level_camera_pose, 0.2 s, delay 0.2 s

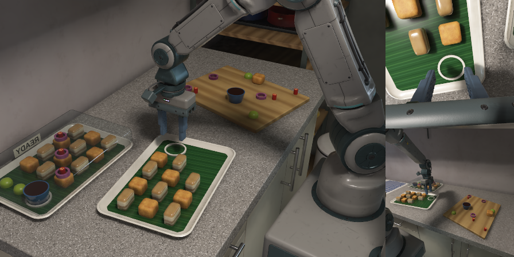R -52 610 947, 0 100 1, -87 -1 49, 46. Camera 682, 0 53 85, 100 0 0
R487652487500600501413499549046

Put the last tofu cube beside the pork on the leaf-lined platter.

R500651506501600501432500574046
